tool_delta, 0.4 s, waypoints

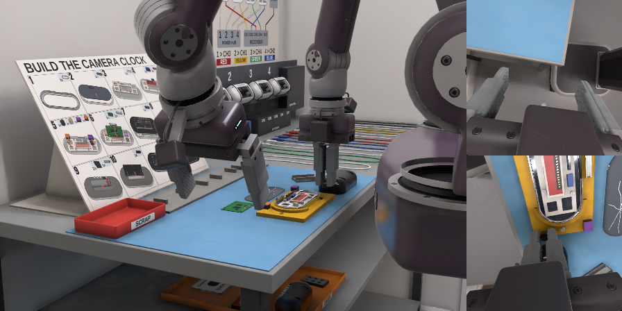R 175 268 1086, 2 100 0, -89 2 45, 11. L -14 189 708, 22 87 45, 89 1 -45, 94. Base. Camera 1089, 0 20 98, 100 0 0

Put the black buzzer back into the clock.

R532517499516500499498 L500499500
